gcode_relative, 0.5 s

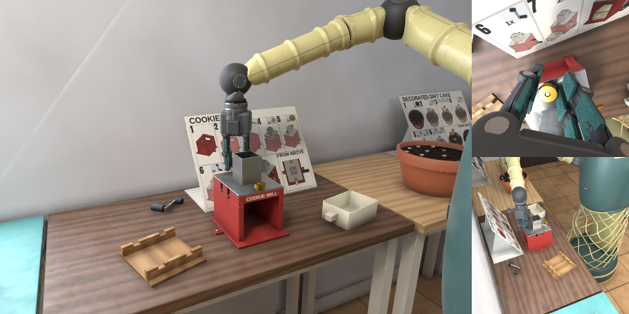R 744 -6 158, 0 0 -100, -79 -61 0, 32. Base. Camera 57 620 469, 71 -64 -30, -67 -74 -1

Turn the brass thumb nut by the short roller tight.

G91 G1 X5.8 Y13.6 Z-0.2 A0.2 B0.2 C56.9 S31.6
